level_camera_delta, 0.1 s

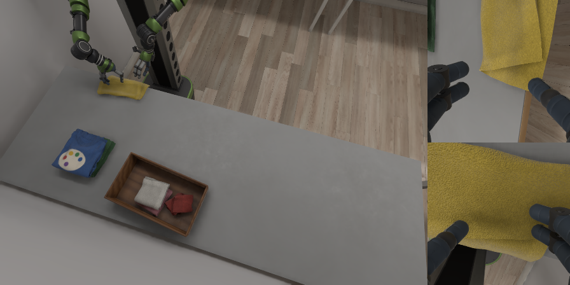R -588 1001 752, -3 99 -10, -99 -5 -13, 62, tips 0 -40 146, 12 39 147, -12 41 147. L -420 966 773, -44 68 -58, 20 71 68, 60, tips 0 39 146, 12 -38 147, -12 -38 147. Base. Camera 1835, 1 94 34, 100 -1 0

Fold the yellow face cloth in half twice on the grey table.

R494494503496488502495t500504500i500497500m500497500 L500500500500500500501t500500500i500500500m500499500 B500500500
